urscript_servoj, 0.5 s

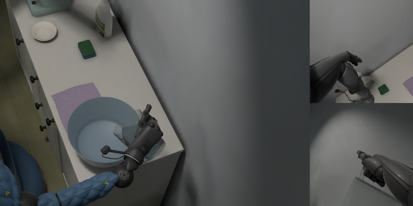R joints 31 54 -24 77 -16 35 120, 617 -354 297, 44 85 -29, 73 -14 67, 0, tips 68 95 79, 25 41 60, 6 45 58, -14 43 51. L joints 104 29 -70 95 67 -98 60, 563 121 447, 0 0 -100, -100 0 0, 96, tips 17 13 122, 29 -106 123, 6 -107 125, -18 -107 121. Torso joints 392. Camera 187 -981 1592, 31 43 -85, 90 -41 12
servoj([0.5438, 0.9352, -0.4181, 1.3499, -0.2787, 0.6045, 2.0863]) # right
rq_move(255) # right
set_thumb([0.068, 0.095, 0.079]) # right
set_index([0.025, 0.041, 0.060]) # right
set_middle([0.006, 0.045, 0.058]) # right
set_ring([-0.014, 0.043, 0.051]) # right
servoj([1.8153, 0.5078, -1.2194, 1.6620, 1.1691, -1.7066, 1.0539]) # left
rq_move(0) # left
set_thumb([0.017, 0.013, 0.122]) # left
set_index([0.029, -0.106, 0.123]) # left
set_middle([0.006, -0.107, 0.125]) # left
set_ring([-0.018, -0.107, 0.121]) # left
set_torso([0.392])

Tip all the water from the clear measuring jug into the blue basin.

servoj([0.4958, 0.9420, -0.3966, 1.4250, -0.3233, 0.5689, 1.9808]) # right
set_thumb([0.066, 0.095, 0.079]) # right
set_index([0.025, 0.043, 0.058]) # right
set_middle([0.006, 0.047, 0.055]) # right
set_ring([-0.014, 0.044, 0.049]) # right
